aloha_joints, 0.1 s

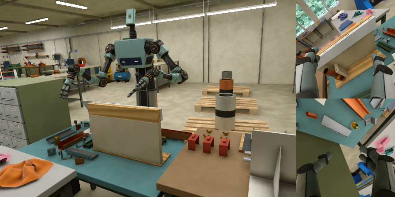R joints 24 8 100 1 -97 -35, 615 -307 313, 45 -12 -88, 75 58 31, 69, tips 0 -43 145, 12 42 147, -12 42 147. L joints -16 36 130 16 -42 76, 535 287 366, 91 -14 -39, -34 -78 -52, 126, tips 0 75 145, 12 -74 147, -12 -74 147. Torso joints 817. Base. Camera 1595 1006 614, -84 -49 -23, -49 87 -6
[-0.272, 0.626, 2.267, 0.287, -0.738, 1.333, 1.00, 0.000, 0.075, 0.145, 0.012, -0.074, 0.147, -0.012, -0.074, 0.147, 0.424, 0.142, 1.740, 0.025, -1.689, -0.613, 0.54, 0.000, -0.043, 0.145, 0.012, 0.042, 0.147, -0.012, 0.042, 0.147, 0.817, 0.000, 0.000, 0.000]

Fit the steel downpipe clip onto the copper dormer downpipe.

[-0.271, 0.623, 2.266, 0.287, -0.739, 1.331, 1.00, 0.000, 0.075, 0.145, 0.012, -0.074, 0.147, -0.012, -0.074, 0.147, 0.295, 0.216, 1.801, 0.158, -1.700, -0.573, 0.55, 0.000, -0.044, 0.146, 0.012, 0.042, 0.147, -0.012, 0.043, 0.147, 0.817, 0.000, 0.000, -0.001]
